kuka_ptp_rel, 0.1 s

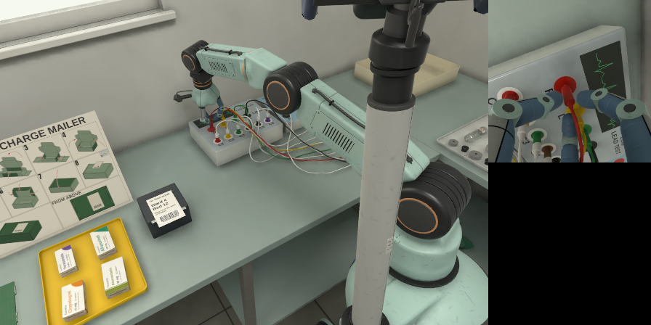R joints -14 57 34 -10 74 64, 695 142 125, 16 -10 -98, 65 -73 18, 20, tips 0 -17 147, 16 9 146, -16 10 147. Torso joints 269. Base. Camera -253 528 785, 67 -36 -65, -52 -85 -6

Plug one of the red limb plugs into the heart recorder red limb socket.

PTP_REL {A1 0.00, A2 -0.12, A3 0.22, A4 0.00, A5 -0.11, A6 0.01}
GRIP(10.9)
SET_thumb({thumb_x 0.0, thumb_y 2.1, thumb_z 0.1})
SET_index({index_x -1.1, index_y -0.6, index_z 0.1})
SET_middle({middle_x 2.7, middle_y -2.1, middle_z -0.8})
